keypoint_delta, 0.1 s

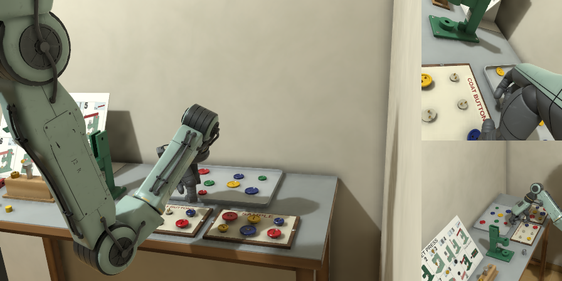R -104 529 1113, 1 100 -5, -35 5 94, 28, tips 22 24 128, 22 89 130, 8 52 90, -13 48 79. Base. Camera 568, -2 32 95, 100 7 0

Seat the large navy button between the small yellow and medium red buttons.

R547500521494501502505499506t500500500i500500500m500500500r500500499 B500500500
